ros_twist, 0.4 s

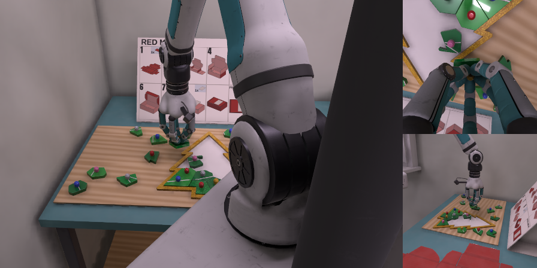R 472 -257 870, 1 0 -100, 100 3 1, 10, tips 0 -11 147, 12 -4 146, 8 11 147, -8 11 147, -12 -3 147. Base. Camera -73 354 1412, 51 -67 -55, -80 -60 0

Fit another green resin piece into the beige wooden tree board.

twist: {linear: {x: -0.254, y: -0.024, z: -0.018}, angular: {x: 0.00, y: 0.00, z: 0.43}}
gripper: {position: 0.000}
thumb: {thumb_x: 0.000, thumb_y: 0.000, thumb_z: 0.000}
index: {index_x: 0.000, index_y: 0.000, index_z: 0.000}
middle: {middle_x: 0.000, middle_y: 0.000, middle_z: 0.000}
ring: {ring_x: 0.000, ring_y: 0.000, ring_z: 0.000}
little: {little_x: 0.000, little_y: 0.000, little_z: 0.000}
cmd_vel: {linear: {x: 0.000, y: 0.000}, angular: {z: 0.000}}
